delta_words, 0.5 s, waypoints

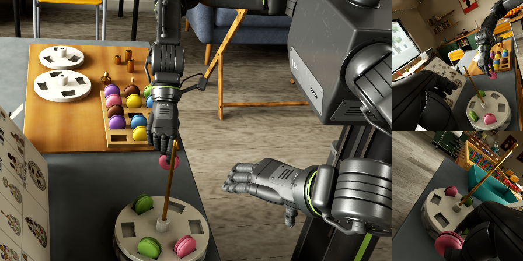R 41 687 884, 11 99 -5, -5 -5 -100, 11, tips 13 23 104, 13 55 105, 6 38 54, -9 36 48, -18 34 44. L 174 506 573, -4 93 36, 78 25 -57, 81, tips 13 10 103, 18 -89 104, 3 -90 105, -11 -90 102, -24 -88 86. Base. Camera 804, 8 57 82, 99 -14 0

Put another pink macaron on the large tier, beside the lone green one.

R right 21 down 24 near 83 tipnear 1 cw 16 tipleft 3 close 11t501507498i501494498m500500500r500500500l500500500 L right 0 B500500500
